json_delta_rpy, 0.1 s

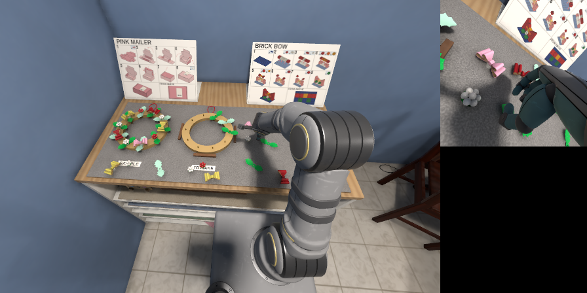R 512 12 900, 1 0 -100, 91 -41 1, 9, tips 14 24 90, 15 55 91, 6 37 62. Base. Camera 12 163 1502, 58 3 -81, 6 -100 0

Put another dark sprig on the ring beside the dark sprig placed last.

{"arm": {"position": {"x": -2.0, "y": -7.6, "z": 0.3}, "rotation": {"roll": 0.0, "pitch": 0.0, "yaw": -0.4}}}
